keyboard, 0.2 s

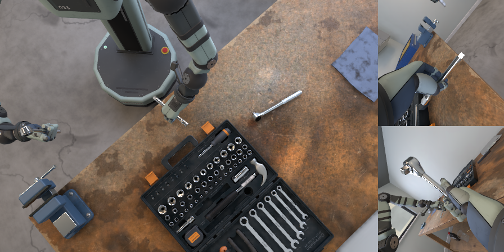R -407 812 112, 70 -32 64, 69 5 -72, 0, tips 54 81 66, 19 36 48, 4 36 44, -10 35 41. L -62 927 154, -1 100 -3, 69 3 73, 0, tips 12 -38 102, 17 -46 104, 4 -44 104, -11 -47 101. Camera 984, 0 99 11, 100 0 0

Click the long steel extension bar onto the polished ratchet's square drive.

L> a10 f19 w22 i1 e6 ring 0 1 -1
